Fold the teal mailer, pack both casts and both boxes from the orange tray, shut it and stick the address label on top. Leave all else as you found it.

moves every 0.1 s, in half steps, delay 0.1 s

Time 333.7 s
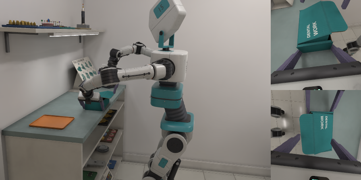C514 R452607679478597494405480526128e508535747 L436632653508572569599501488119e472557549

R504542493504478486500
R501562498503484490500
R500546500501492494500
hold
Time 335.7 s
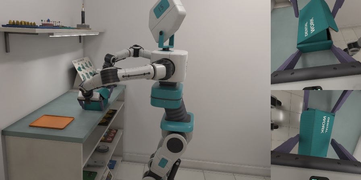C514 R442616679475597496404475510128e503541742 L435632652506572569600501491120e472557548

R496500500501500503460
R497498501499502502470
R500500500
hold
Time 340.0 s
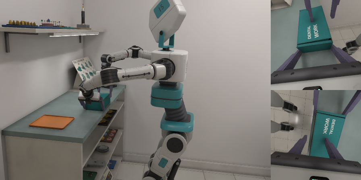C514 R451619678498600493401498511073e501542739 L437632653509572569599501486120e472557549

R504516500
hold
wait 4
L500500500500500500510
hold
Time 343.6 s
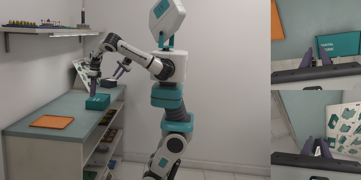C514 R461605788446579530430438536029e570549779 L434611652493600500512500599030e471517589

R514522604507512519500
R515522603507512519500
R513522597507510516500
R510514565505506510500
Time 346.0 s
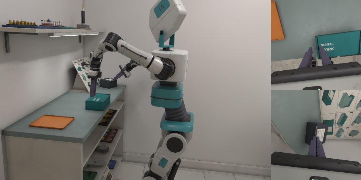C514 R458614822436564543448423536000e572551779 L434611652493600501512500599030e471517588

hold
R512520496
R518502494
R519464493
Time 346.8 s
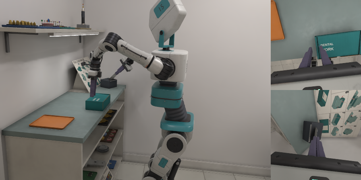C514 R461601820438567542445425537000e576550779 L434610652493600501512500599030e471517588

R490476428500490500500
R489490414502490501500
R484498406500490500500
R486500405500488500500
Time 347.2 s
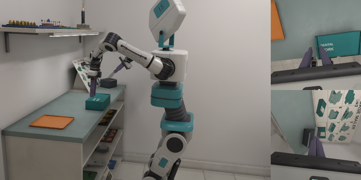C514 R458594803436567538442426534000e577550779 L434611652493600501512500599030e471517588

R485500402500488500500
R486500405498488499500
R486500405498488499500e476488502 Le502500501
R486500405500488500500
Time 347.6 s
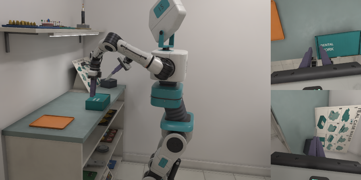C514 R455594782433567532439426528000e574549779 L434611652493600500512500599030e471517588

R486498405500488500500
R487502403498488499500
R487500403500488500500
R486500405500488500500
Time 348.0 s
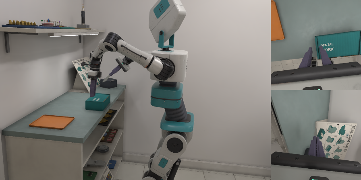C514 R452594761431567526437426523000e567547779 L434611652493600500512500599030e471517589

R486500405498488499500e446482493
R486500405498488499500e441480490
R487498403500488500500e435480484
R487500403499488502500
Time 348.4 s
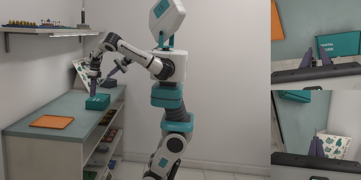C514 R449594740429567520435426518000e554543778 L434610652493600500512500599030e471517589

R487500403500488500500
R486498405500488500500
R487500403498488499500
R486502405498490499500e424484459
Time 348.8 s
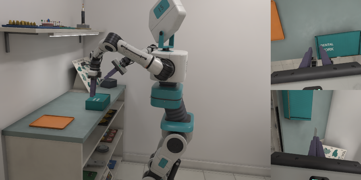C514 R446594721427567514434426512000e539540773 L434611652493600500512500599030e471517589

R482502407499492502500e422484450
R476506408499494502500
R473510409500496500500
R472512411
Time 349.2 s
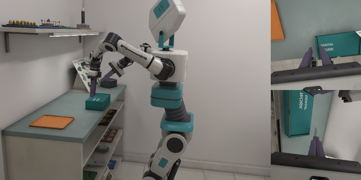C514 R442595698426567509433426509000e522538762 L434611652493600500512500599030e471517589

R473510418
R485506448
R494502482
hold
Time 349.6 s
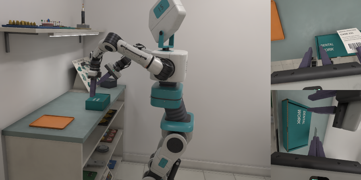C514 R437597684427567509433426508000e508538749 L434611652493600501512500599030e471517589

R501500503
hold
L500500500
R513508498
R534520497e499502497
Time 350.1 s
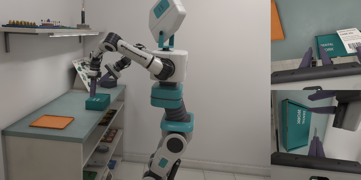C514 R437597684426567509433426508000e508539749 L434611652493600501512500599030e471517589

R537528497
R520526498
R513530498 L499504521
R518534497 L497508559
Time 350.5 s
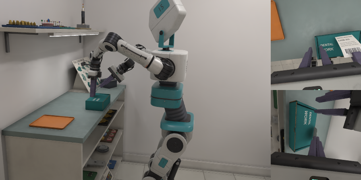C514 R443602684426567509434426508000e508540749 L434611652493600501512500599030e471517589

R523538497 L496510587
R522536499 L496510596
R518536497 L495510593
R513536498 L495510593
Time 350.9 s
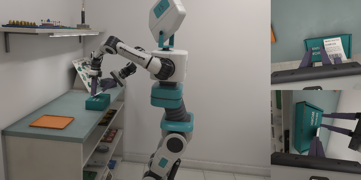C514 R447609683426567509434426508000e507545749 L433612668493600500512501599030e471523604

R510530499 L497516578
L500528549502500501500e508544540
L501532522e498536515
L499528506
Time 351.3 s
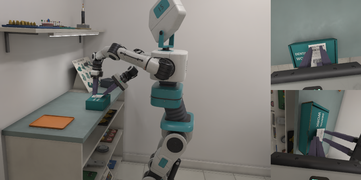C514 R449615683426567509434426508000e507549749 L433616684493600500512501599030e473534620

R499500497500500500512 L499518502
hold
R498502499
hold
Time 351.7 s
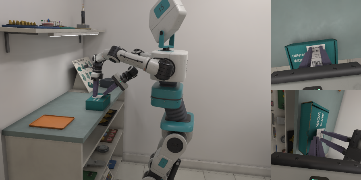C514 R449615683426567510434426508000e507549748 L433619685493600501512500599030e473536620

hold
hold
hold
hold
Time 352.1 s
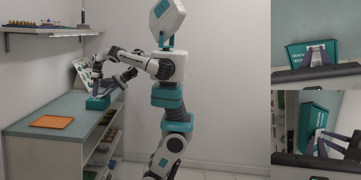C514 R449615683426567509434426508012e507549748 L433619685493600501512500599030e473536620

R508488498
R518474504500500500540e505478503
R523474535500500500540
R521480569500502500540 L500508500
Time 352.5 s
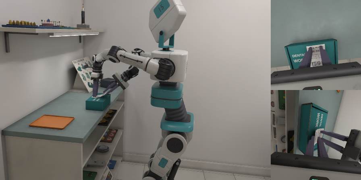C514 R451613682426567509434426508012e507547749 L433619685493600501512500599030e473536620

R516484585500500500540 L504494500
R508486587500500500540 L514480499
R504488586501500498531 L534482495
R499488586e589490554 L546500493
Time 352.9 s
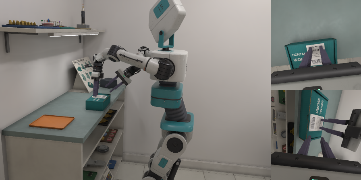C514 R455608700426567509434425508050e523544764 L435618685493600501512500599030e473534619

R496490587e594494550 L531518495
R494490583e587502539 L510526499
R497494552e551500520 L501520498
R499498518 L501508498
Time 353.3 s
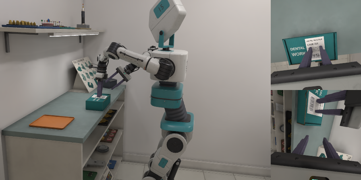C514 R455606716426567509433426508060e542543774 L441619684493600501512500599030e473531616

R499502502500502500500 L505492499
L515478498
L533480496
R500498500 L546500493
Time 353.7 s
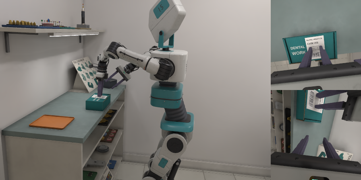C514 R454606720427567510433426509060e544543775 L442618684493600501512500599030e473529615

L533518496
L510526499
L500520500
L500504500
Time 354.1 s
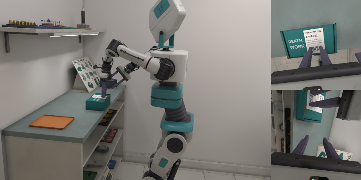C514 R454606720426567510433426509060e544543775 L449620683493600501512500599030e473527614

L500488500
L500466496500500500530
L504438474501500503500
L508420449501500505500
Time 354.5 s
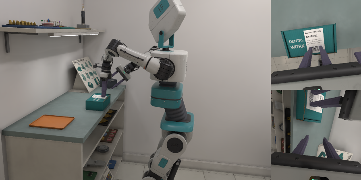C514 R454606721427567510433426509060e544543775 L449617683493600501512500599030e473526613

L508418432503500511500
L505428430501500514500
L502456454500500512500e520452456
L500486484
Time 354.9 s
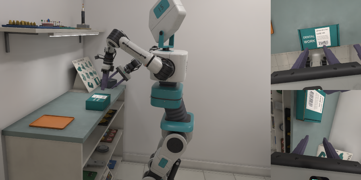C514 R454605720426567510434426508060e544543775 L450600670485599503512499599060e476511598

L499500497498500499500
L500502500
hold
hold
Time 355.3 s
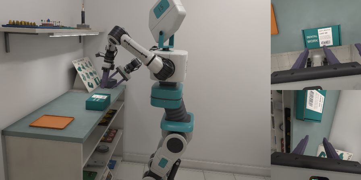C514 R454606721426567510433426509060e544543775 L450598668483598503512500599060e477508596

hold
hold
hold
hold
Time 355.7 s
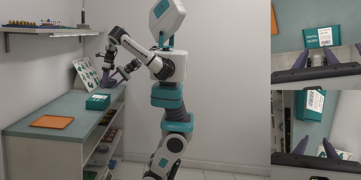C514 R454606720426567510433426509060e544543775 L451598668483599502512500599060e477508596

hold
hold
hold
hold
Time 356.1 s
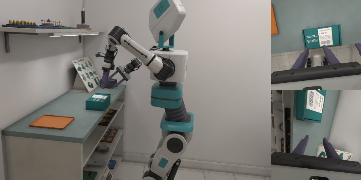C514 R454606720426567510433426509060e544543775 L451598668483599502512500599060e477508596

done
